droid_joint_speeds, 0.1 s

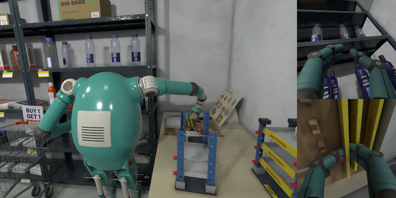R joints 64 71 -79 44 131 -67 -117, 506 -519 33, 13 35 -93, -5 94 35, 5, tips 0 -11 144, 12 10 146, -12 11 146. L joints -18 33 -11 127 21 55 68, 289 250 320, 50 -26 83, -5 -96 -27, 12, tips 0 15 145, 12 -14 147, -12 -14 146. Torso joints 479. Base. Camera -917 -416 539, 96 18 -21, 18 -98 -3

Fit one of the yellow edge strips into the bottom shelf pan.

[0.00, 0.00, 0.00, 0.00, 0.00, 0.00, 0.00, 1.00, 0.000, -0.035, 0.019, 0.000, 0.020, 0.005, 0.000, 0.021, 0.012, 0.00, 0.00, 0.00, 0.00, 0.00, 0.00, 0.00, 0.90, 0.000, 0.000, 0.000, 0.000, 0.000, 0.000, 0.000, 0.000, 0.000, 0.000, 0.000, 0.000, 0.00]
